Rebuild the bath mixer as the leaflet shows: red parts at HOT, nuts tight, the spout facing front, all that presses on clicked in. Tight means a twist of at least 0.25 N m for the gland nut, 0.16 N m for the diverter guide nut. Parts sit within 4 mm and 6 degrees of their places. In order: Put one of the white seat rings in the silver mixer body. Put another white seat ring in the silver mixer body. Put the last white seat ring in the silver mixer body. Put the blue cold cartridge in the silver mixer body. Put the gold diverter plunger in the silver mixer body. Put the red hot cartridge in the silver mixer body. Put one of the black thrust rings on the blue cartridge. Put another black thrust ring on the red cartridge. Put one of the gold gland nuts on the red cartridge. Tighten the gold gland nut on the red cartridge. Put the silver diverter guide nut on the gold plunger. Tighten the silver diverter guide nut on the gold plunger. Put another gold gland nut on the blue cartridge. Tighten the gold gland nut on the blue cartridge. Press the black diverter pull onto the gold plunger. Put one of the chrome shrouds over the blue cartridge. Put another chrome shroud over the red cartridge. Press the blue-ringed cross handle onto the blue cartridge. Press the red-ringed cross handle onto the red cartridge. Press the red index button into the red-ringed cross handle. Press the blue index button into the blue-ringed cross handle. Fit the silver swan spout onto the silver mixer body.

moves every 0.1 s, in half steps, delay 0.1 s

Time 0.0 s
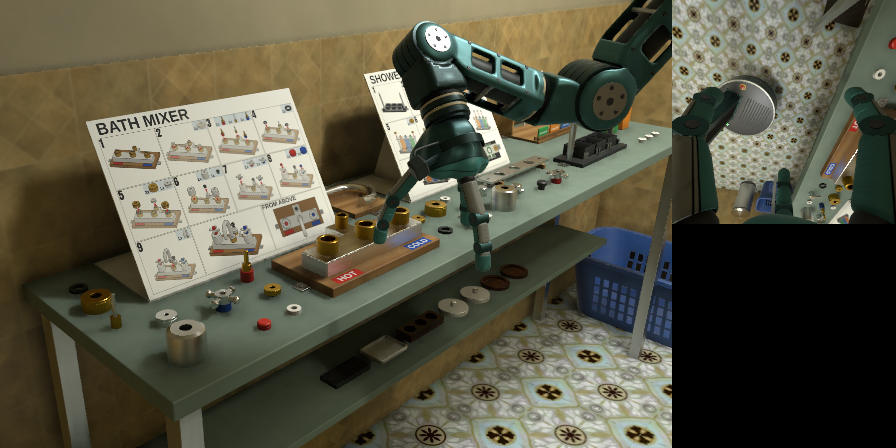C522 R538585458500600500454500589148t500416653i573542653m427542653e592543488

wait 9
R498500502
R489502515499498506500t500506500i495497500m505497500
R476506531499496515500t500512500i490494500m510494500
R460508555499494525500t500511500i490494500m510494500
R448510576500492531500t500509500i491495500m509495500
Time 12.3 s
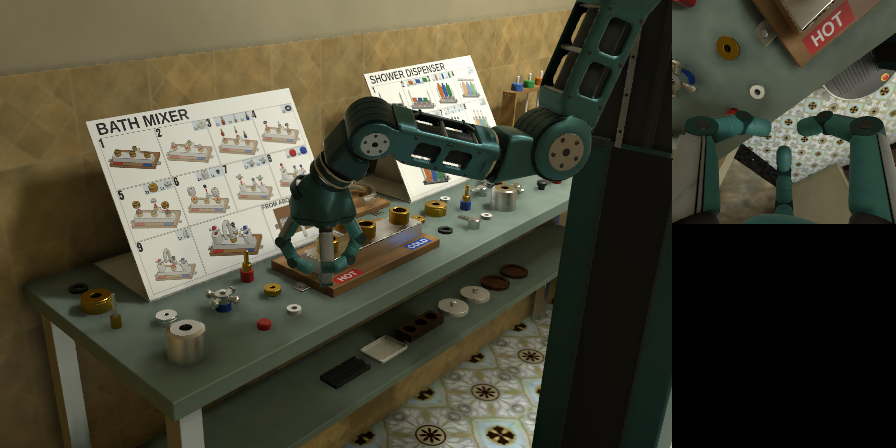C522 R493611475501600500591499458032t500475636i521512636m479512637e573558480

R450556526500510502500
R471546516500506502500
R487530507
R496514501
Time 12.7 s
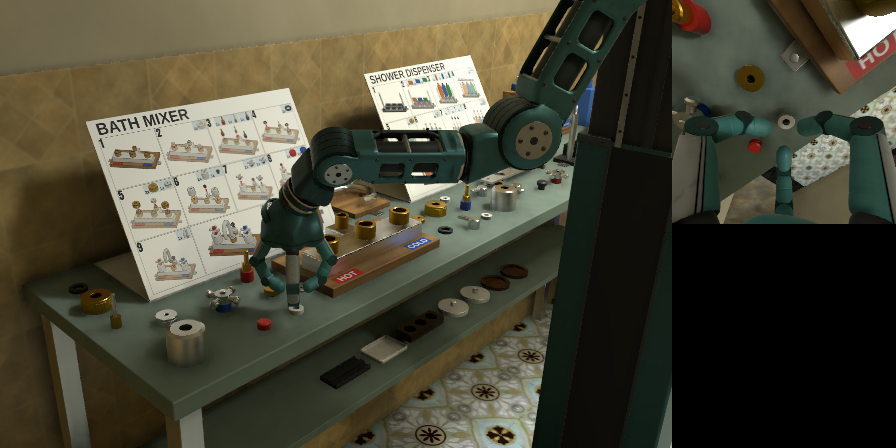C522 R486621479501600500589499454032t500475636i521512636m479512637e566555480

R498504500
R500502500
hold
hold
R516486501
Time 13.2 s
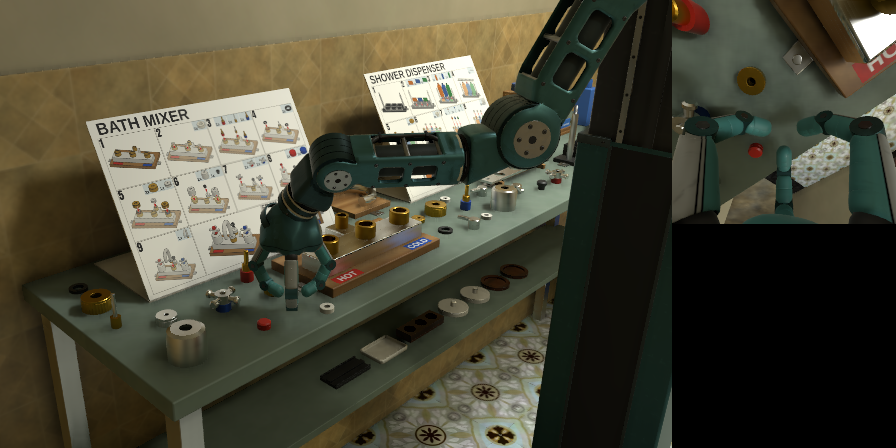C522 R485622479500600500589500454032t500475636i521512636m479512637e566555480

R535476503500502500500
R552474504
R556482503
R546506503
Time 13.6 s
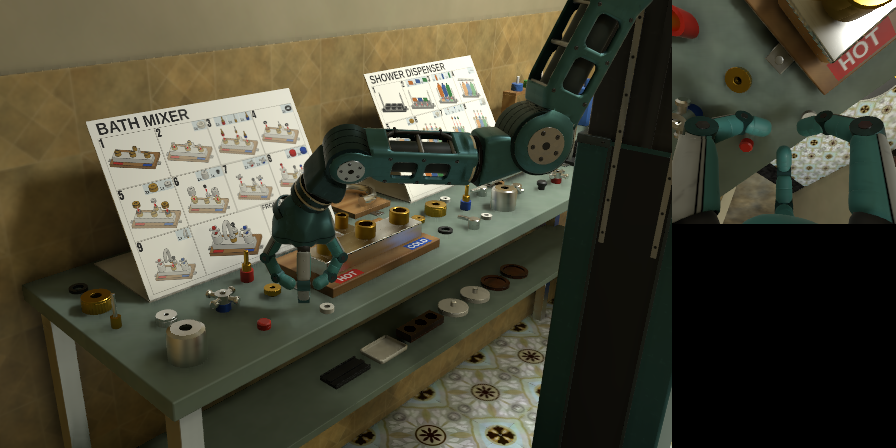C522 R493617479500600500588500453032t500475636i521512636m479512637e575559481

R529528502
R513528502
R502516500
hold
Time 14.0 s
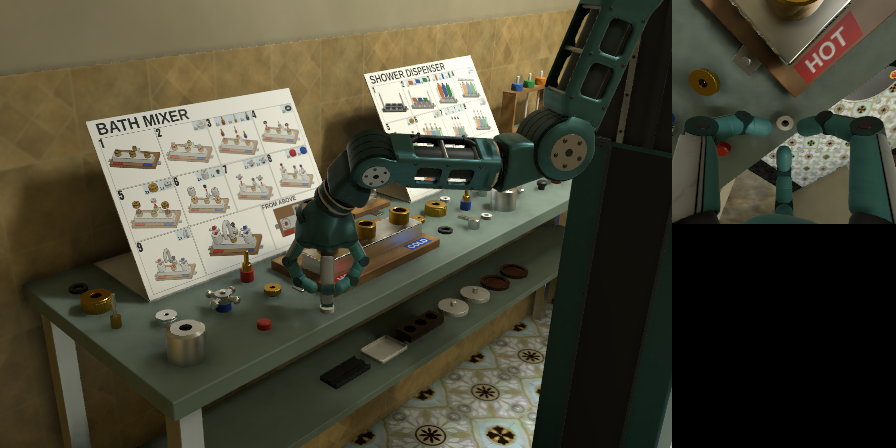C522 R498621480500600500588500453032t500475636i521512636m479512637e579560482

hold
hold
R500512502
R500522502
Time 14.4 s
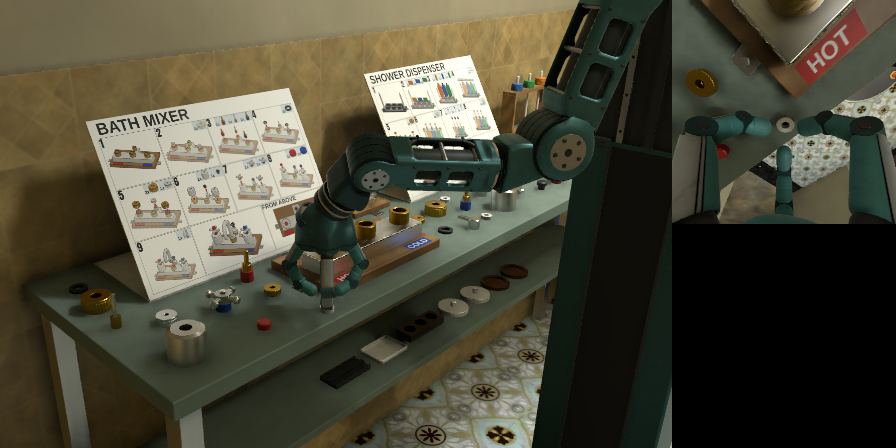C522 R498622480500600500588500453032t500475636i521512636m479512637e579560482

R502526502502500500500
R500520502
R500512500
hold
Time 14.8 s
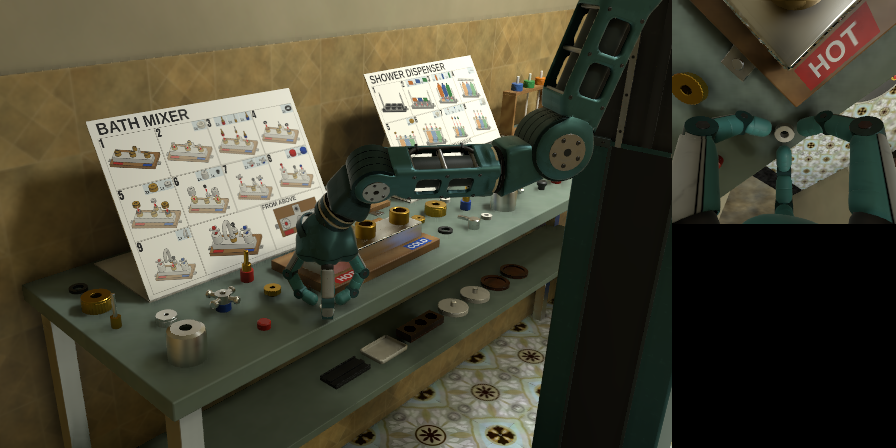C522 R498627480500600501588500453032t500475636i521512636m479512637e578560481

hold
hold
Rt500506500i496498500m504497500
hold
Ri496497500m505497500
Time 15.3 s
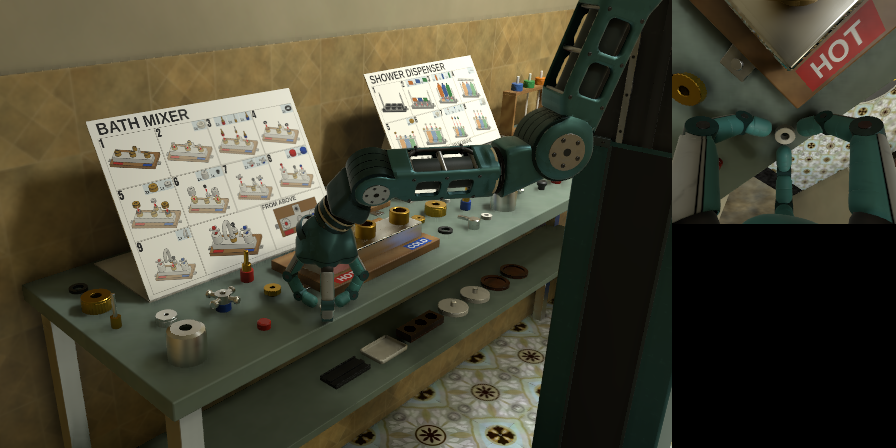C522 R498627480500600501588500453028t500478636i520512637m480511637e578560481

Rt500503500i496497500m505497500
Rt500503500i496497500m505497500
Rt500503500i498499500m502499500
Rt500499499i498499498m502499498
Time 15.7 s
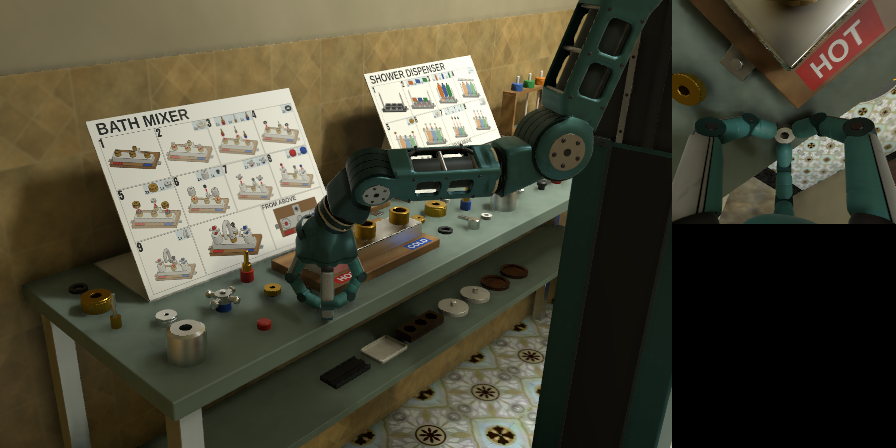C522 R498627480500600501588500453019t500482637i516509637m485509637e578560481

Rt500501498i495497496m505497496
R500492500
R500476500i496498498
R500456508m503498499
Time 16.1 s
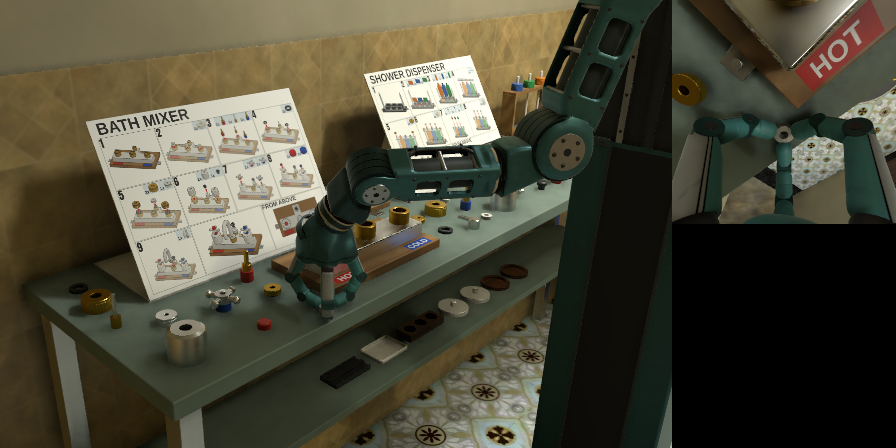C522 R498626480500600501588500453017t500482636i515509636m486508636e579560481

R500436522m502498499
R500428543
R500436563m502498498
R500448582
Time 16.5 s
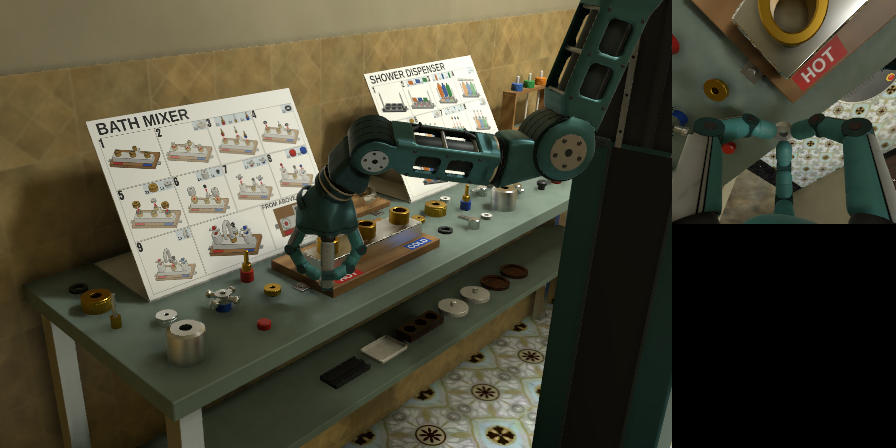C522 R498613486500600501588500453017t500482636i515509636m486508636e580560484

R500458592
R499470586
R500484571
R500494551
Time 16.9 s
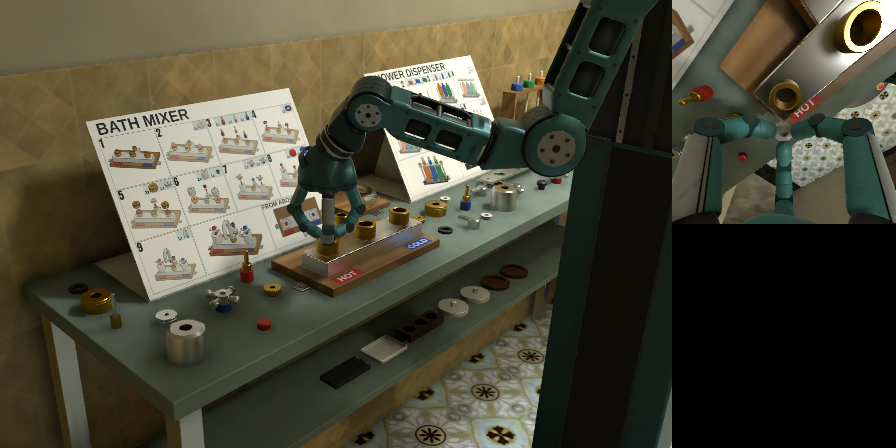C522 R498605504500600500588500453017t500482636i515509636m486508636e578560488

R500500529
R500504510
Ri498497498m502498498
R500504500i498497498m502498498
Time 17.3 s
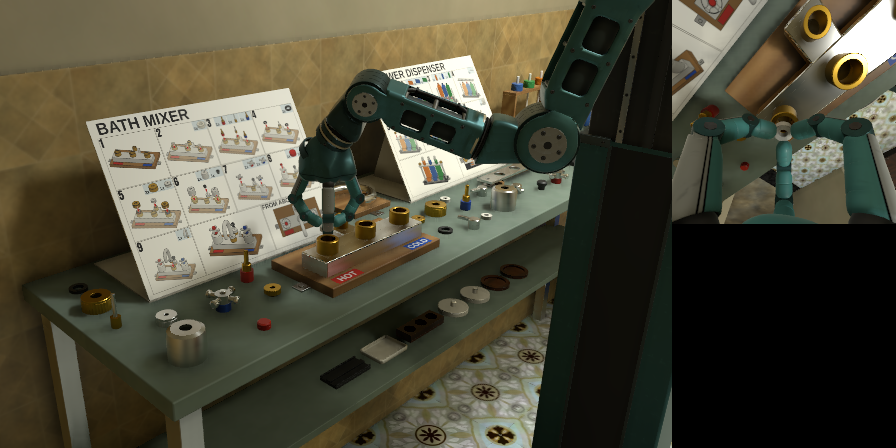C522 R498605509500600500588500453017t500482636i515509636m486508636e578559489

Ri498497498m502498498
R500500500t500503498i498497498m502498498
Ri498497499m501498499
Ri498497499m501498499
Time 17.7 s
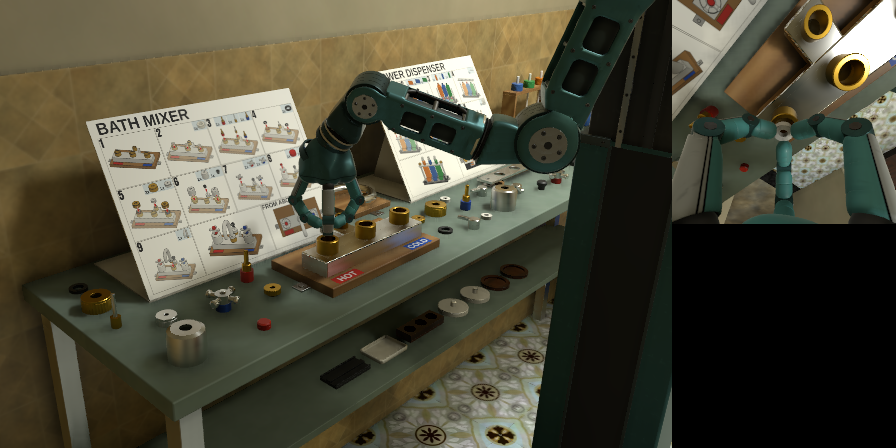C522 R498605509500600501588500453017t500482636i515509636m486508636e578559489

R502504498i498497499m502497499
R503514495t500503499i497497498m503497498
R503520495i497497498m503497498
R502518498i497497498m503497498
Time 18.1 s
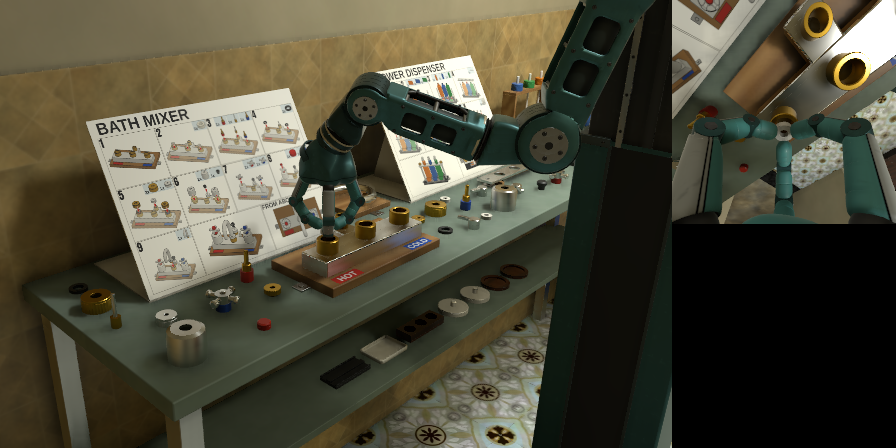C522 R499607509500600501588500453017t500483635i515508636m486508636e579560489

R500512498i497497498m503497498
R500506500i497497498m503497498
Ri497496498m503497498
Ri497496498m503497498
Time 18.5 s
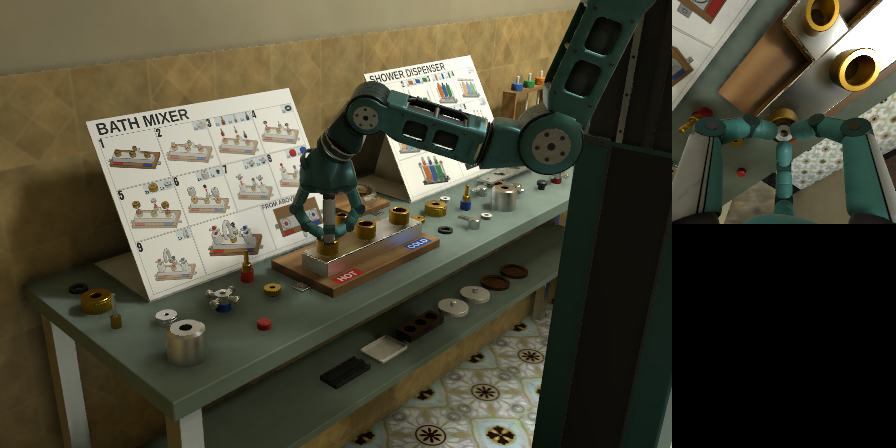C522 R499609509500600501588500453017t500483636i515508636m486508636e579560489

R500500500i497496498m503496498
Rt500501499i499498499m501498499
R500498500t500500499i500500499m500500499
Rt500499500i501501500m499501500
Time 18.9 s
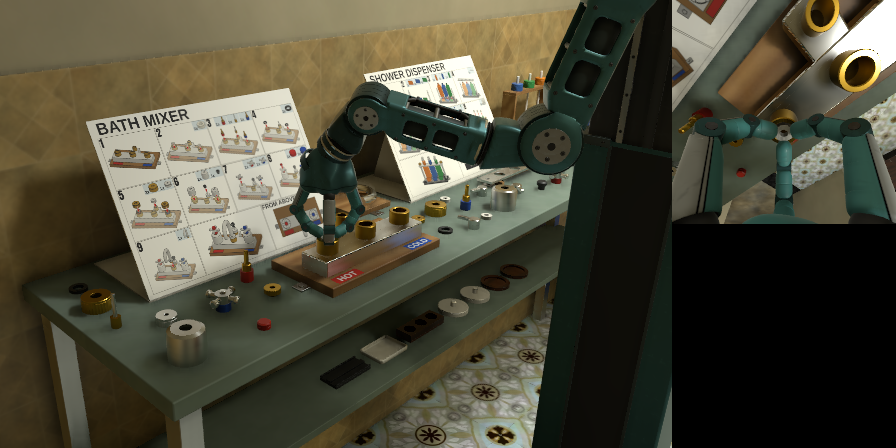C522 R499609509500600501588500453017t500483636i515508637m486508636e579560489

R500496500t500498500i502501500m498501500
R503490504t500496500i503502500m496502500
R509482513500504500500t500494501i506503500m493504500
R525478534500510500500t500495501
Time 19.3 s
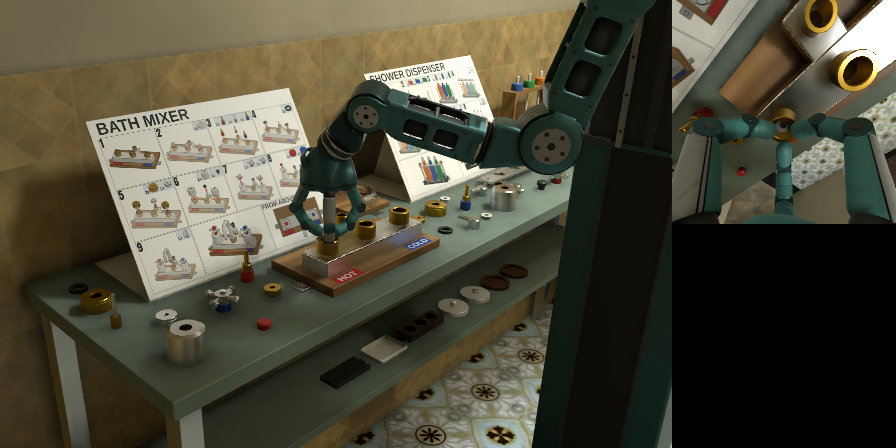C522 R499608509500600501588500453022t500480635i517510636m484510636e579560489

R545478562500518500500
R559486582500524500500
R563494591500526500500t500499500
R566502593500526500500
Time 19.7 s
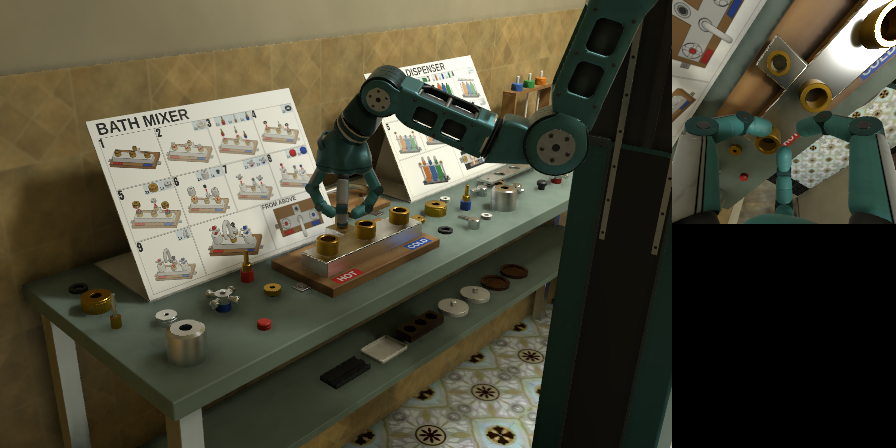C522 R509604523500600500581500441032t500476636i521512636m479512636e585561491

R564504593500526500500
R563504591500528500500
R563504591502528500500
R563504591502526500500
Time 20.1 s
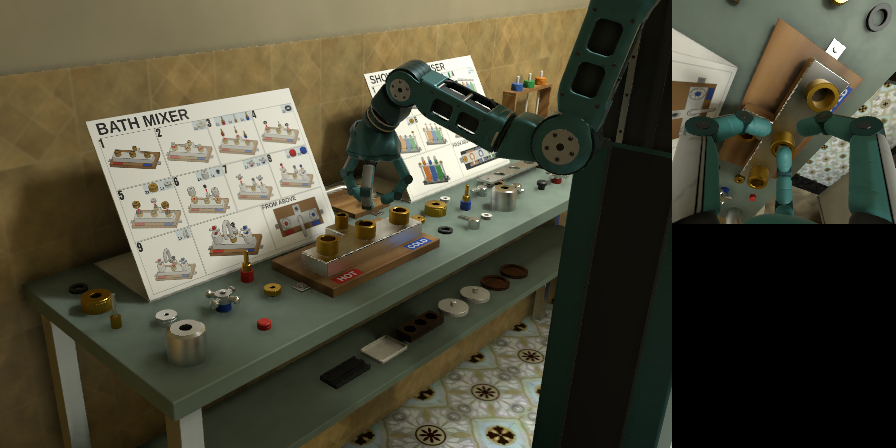C522 R522605542499600500568500426033t500475636i521512636m478512636e588561494

R563506591502526498500
R564504593502526498500
R563504591500526500500
R563504591500526500500
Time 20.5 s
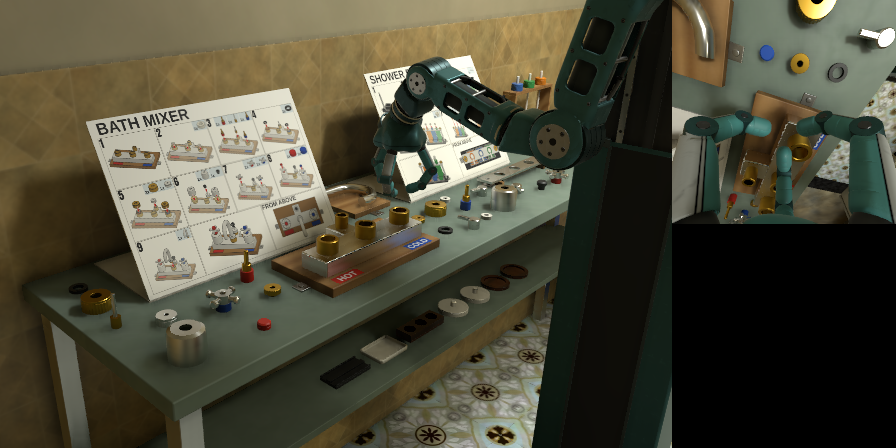C522 R535606561500600500553500415033t500475636i521512636m478512636e589561500

R563504591502526500500
R565504591502526500500
R565506591502528500500
R563508591502528500500
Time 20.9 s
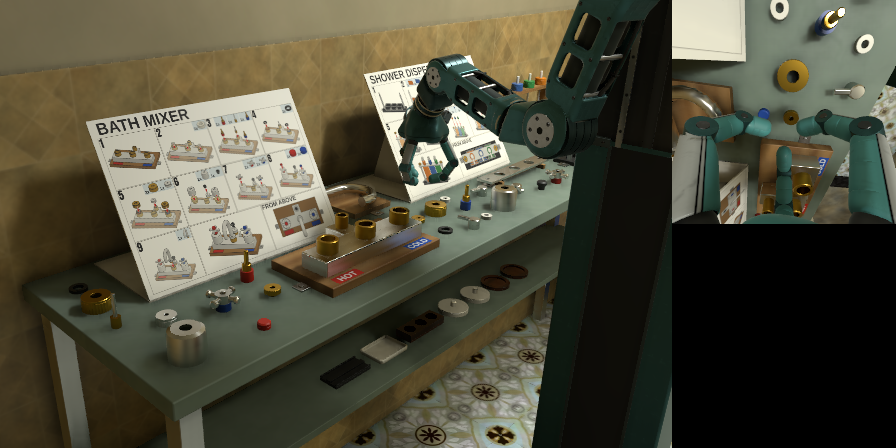C522 R549607581499600500535500406033t500475636i521512636m478512636e588558509

R563512591500526500500
R558526584500524500500
R549546572502520498500
R534556548502514498500
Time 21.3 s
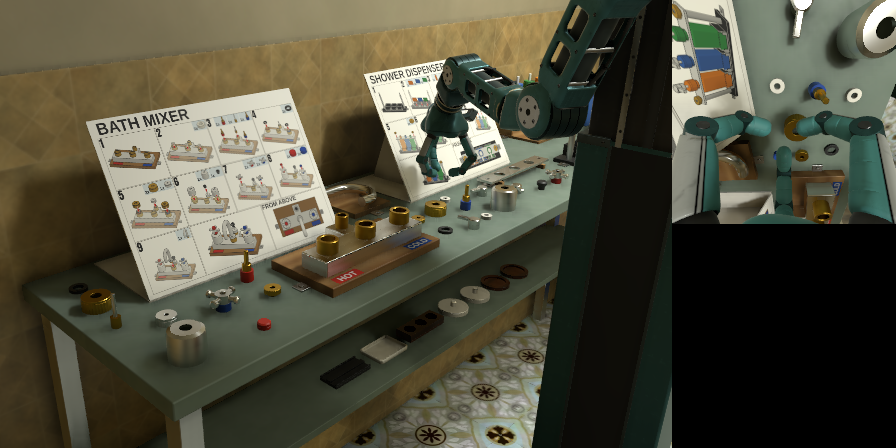C522 R561611599499600499518499402033t500475636i521512636m478512636e588554521

R517554523
R505540505502502500500
R500522498
R498510498
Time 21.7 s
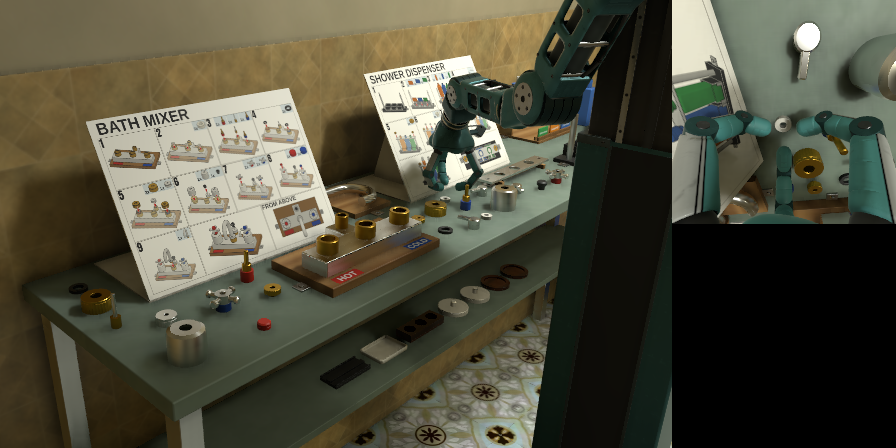C522 R565621604500600499513499401033t500475636i521512636m478512636e588552525

hold
hold
hold
R495510497
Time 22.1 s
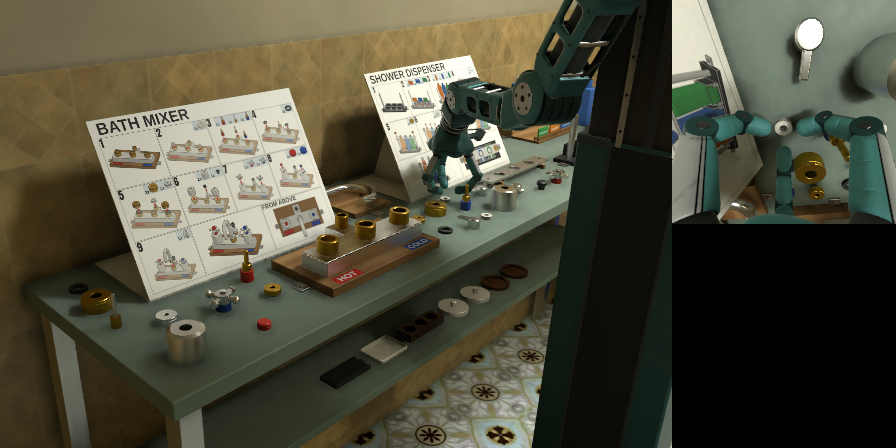C522 R565622604500600500513500401033t500475636i521512636m478512636e588552525

R491520496
R493524497
R498520500
R500512500
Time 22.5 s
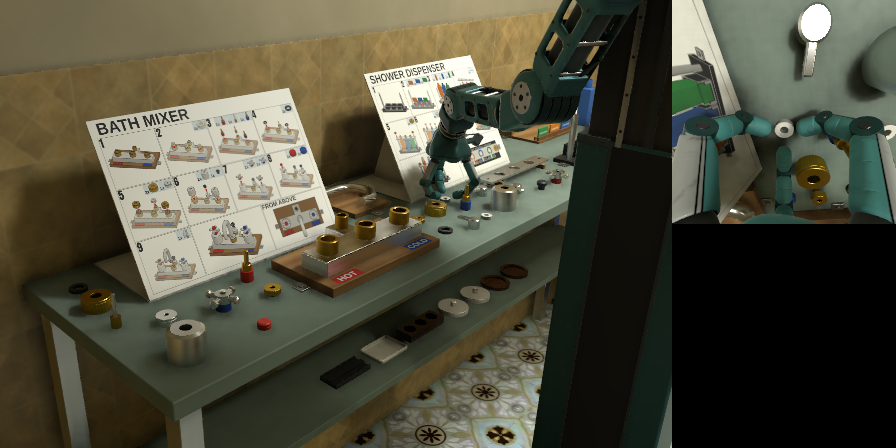C522 R564626603500600500513500401033t500475636i521512636m478512636e587551526

R500504500
hold
hold
Rt500503500i498499500m502499500
Rt500505500i496498500m504498500
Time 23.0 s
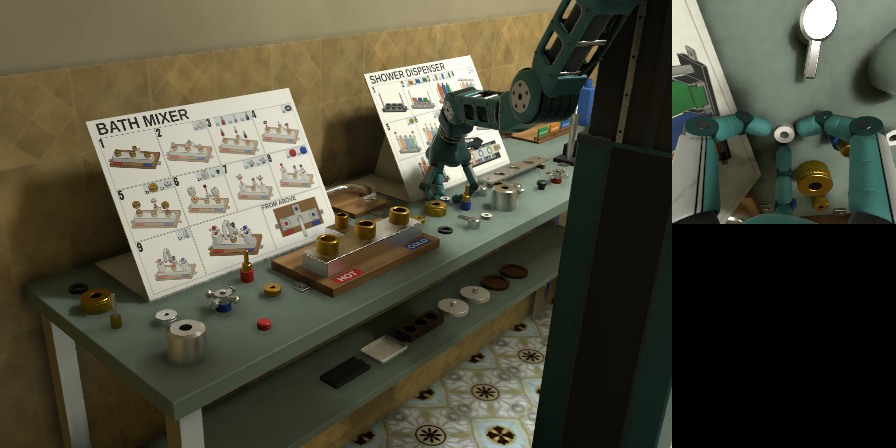C522 R564627603500600500513500401033t500475636i521512636m478512636e587551526

Rt500505500i496498500
Rt500504500i496498500m504498500
Rt500503500i496498500m504498500
Rt500503500i496498500m504498500
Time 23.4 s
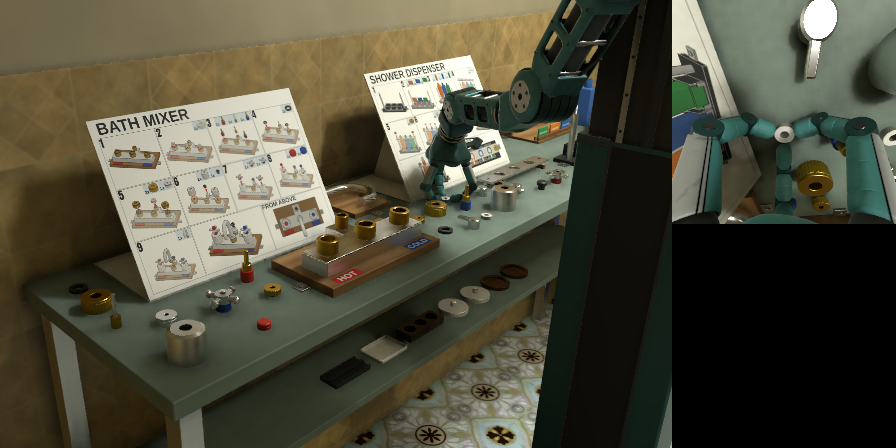C522 R564627603500600500513500401022t500481636i517510636m483510636e587551526

Rt500504500i496497500m504498500
Rt500499500i499500500m501500500
Rt500501498i497498497m503498497
Rt500502497i495497496m504498496
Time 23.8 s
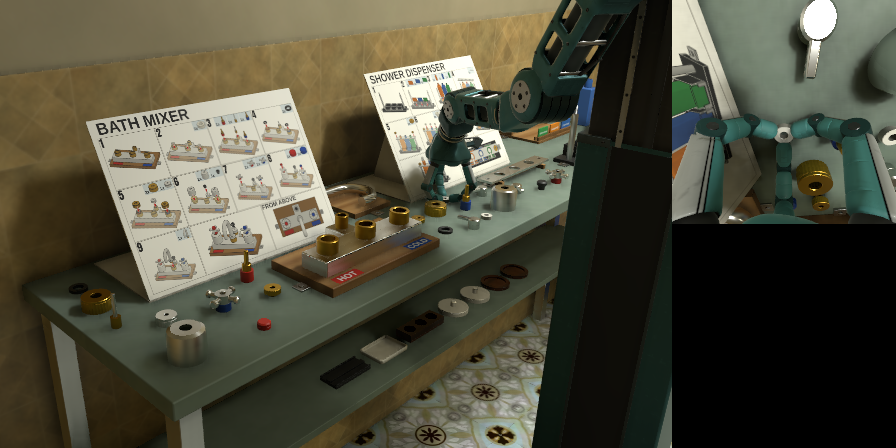C522 R564627603500600500513500401018t500482636i515509637m485509637e587551526

R500498500i496498497m504498497
R500482500t500503499i496498498
R500462498
R494436491t500502499i498498499m502498499
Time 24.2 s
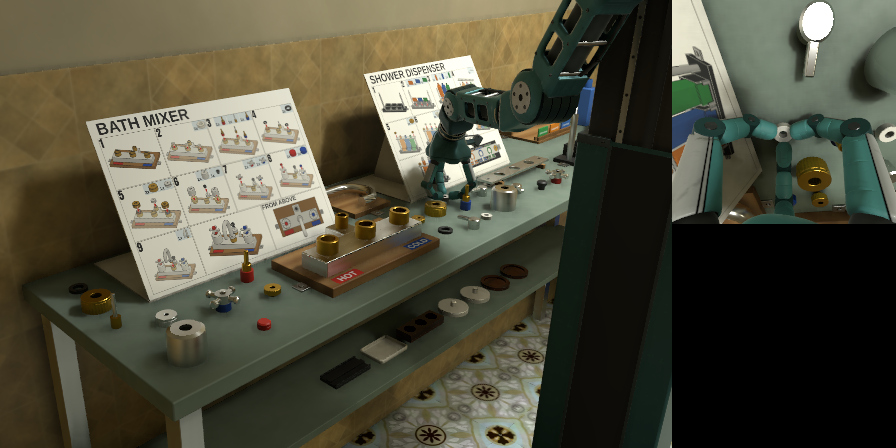C522 R563623603499600500513500401017t500483636i514508636m485508635e587552524

R487420476t500502499
R470426451
R454448424i497498498m503498499
R443470409t500503499
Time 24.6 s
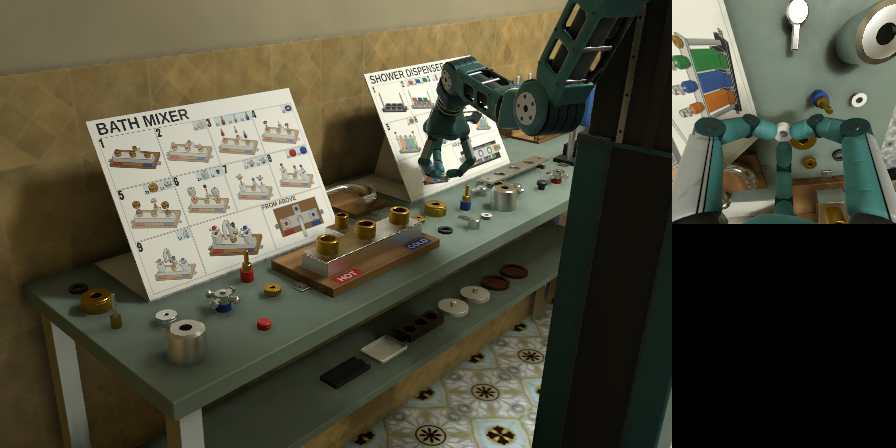C522 R558608594499600501513501401017t500483636i514508636m486508636e587556516

R440484406i496497498m504497498
R438492404t500503498i496497498m504497498
R440494404i496497498m503497498
R440494406
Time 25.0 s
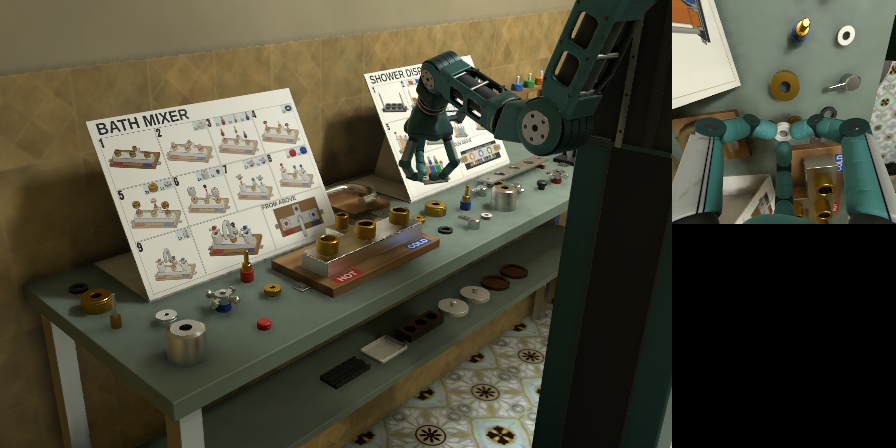C522 R545606574500600501513501401017t500483636i514508636m486508636e587559504

R440494406
R440494406
R440494406
R440494406
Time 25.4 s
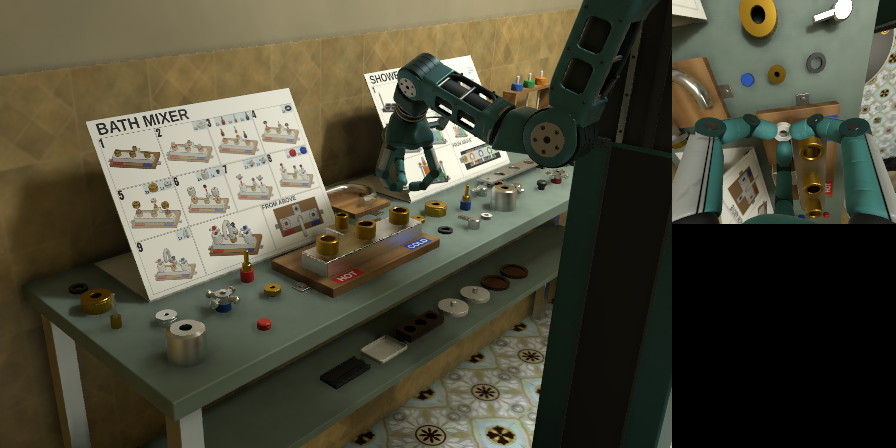C522 R533604554500600501513501401017t500483636i514508637m486508636e586561497

R440494406
R443496407
R443498409
R452502424
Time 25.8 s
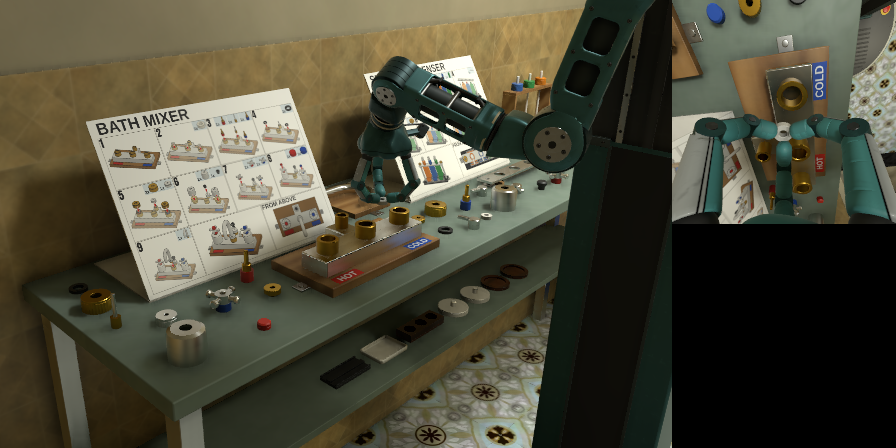C522 R521603535500600501513501401017t500483636i514508637m486508636e583560492

R462506442
R477508466
R491508484i497497497m503497497
R497506496500500500500i497497497m503497497
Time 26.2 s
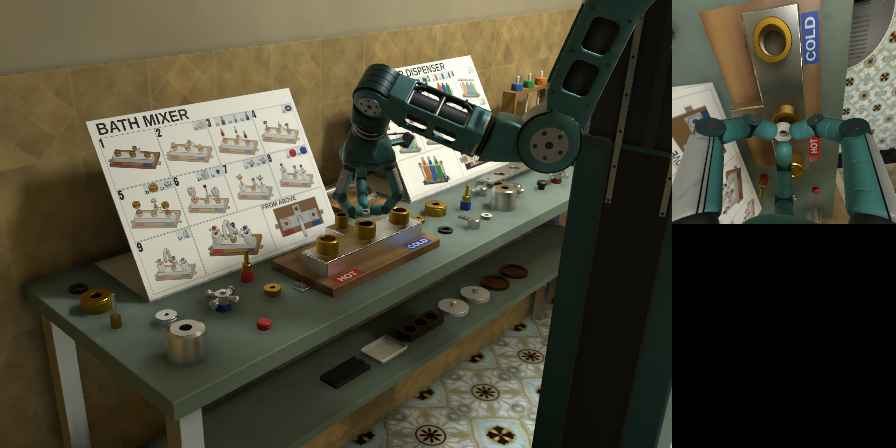C522 R515605526500600500513500401017t500483636i514508636m486508636e580560491

Ri497497497m503497497
R500500500i497497497m503497497
Ri497497498m503497498
Ri497497498m503497498
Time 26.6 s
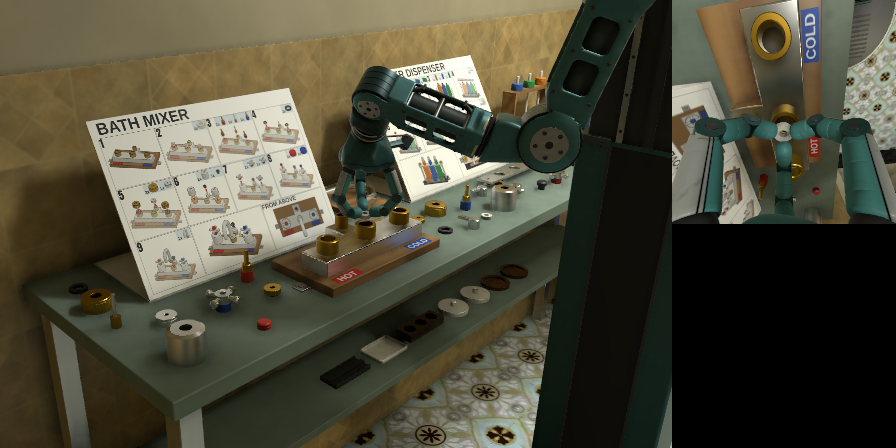C522 R515605526500600501513501401017t500483636i514508636m486508636e580560491

Ri497497498m503497498
R500502500i497497498m503497498
R502510498i497497498m503497498
R503518495i497497498m503497498
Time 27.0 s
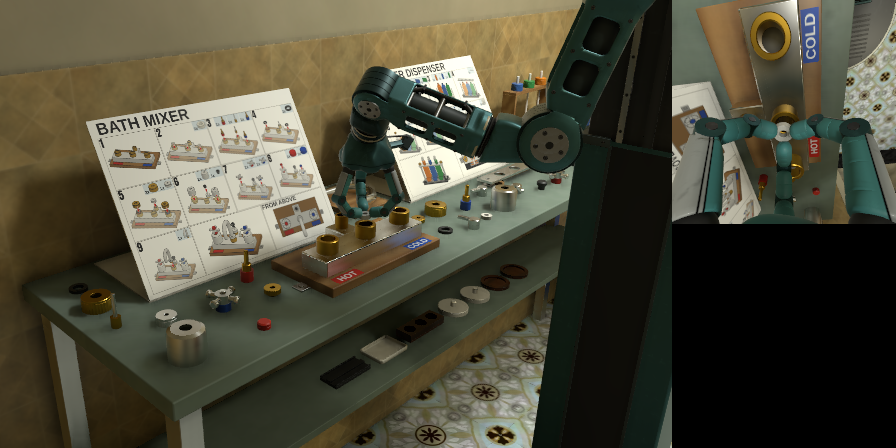C522 R515606526500600500513501401017t500483636i514508636m486508636e580560491

R503520495i497497498m503497498
R500518498i497497498m503496498
R500510500i497497498m503496498
Ri497497498m503496498
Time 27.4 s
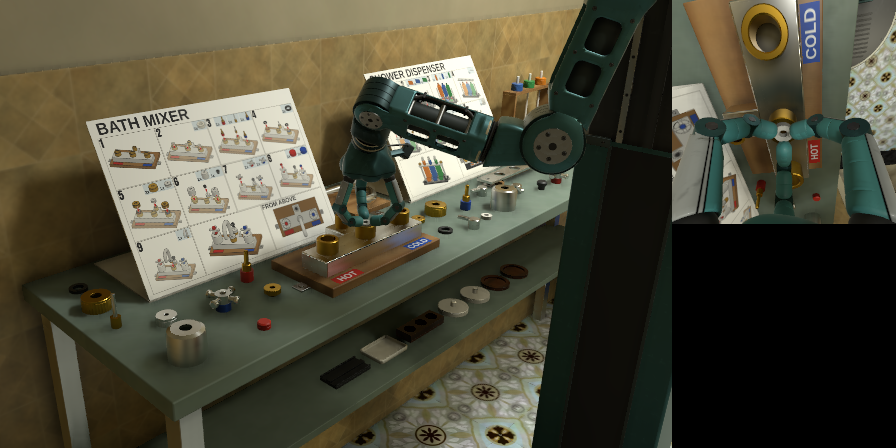C522 R515609525500600500513501401017t500483636i514508636m486508636e581560490

Ri497497498m503496498
Ri497497498m503496498
Ri498498498m502497498
R500500500t500501499i499499499m501499499
R500498500t500499500i501500500m499500500
Rt500498500i501501500m499501500
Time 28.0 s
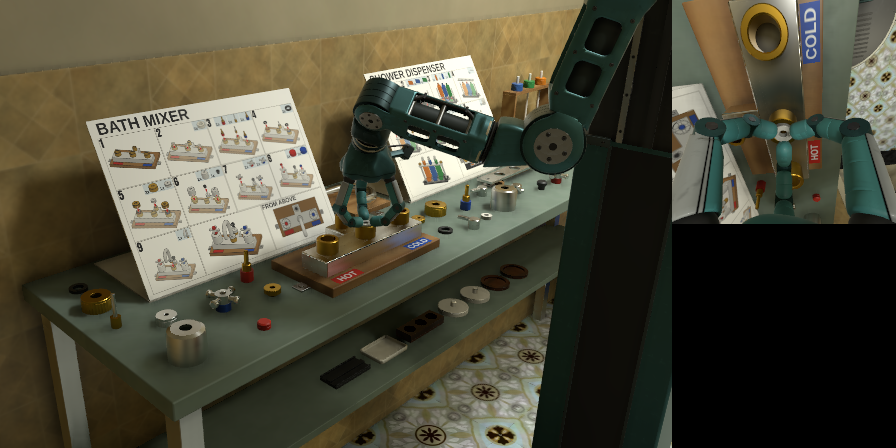C522 R515609525500600500513500401017t500483636i514508636m486508636e581560490

R500496502t500497500i502501500m498501500
R507486507500506500500t500494500i506504500m494503500
R522478516500512500500t500494500i506504500m494504500
R548480537500524500500
